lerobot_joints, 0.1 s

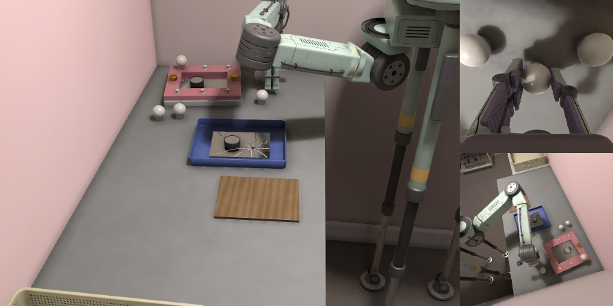R joints -30 105 86 127 -105 -84 -105, 532 -221 41, 0 0 -100, 12 -99 0, 36. Torso joints 581. Base. Camera 433 1373 860, 12 -81 -57, -99 -14 -2
{"j1.pos": -29.6, "j2.pos": 105.4, "j3.pos": 86.1, "j4.pos": 127.3, "j5.pos": -104.6, "j6.pos": -83.6, "j7.pos": -104.5, "grip.pos": 30, "t1.pos": 580.6, "forward.pos": 0.0, "left.pos": 0.0, "turn_left.pos": 0.0}

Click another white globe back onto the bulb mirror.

{"j1.pos": -29.0, "j2.pos": 106.9, "j3.pos": 83.6, "j4.pos": 123.0, "j5.pos": -107.7, "j6.pos": -85.9, "j7.pos": -101.5, "grip.pos": 22, "t1.pos": 579.4, "forward.pos": -0.1, "left.pos": 0.0, "turn_left.pos": 0.0}
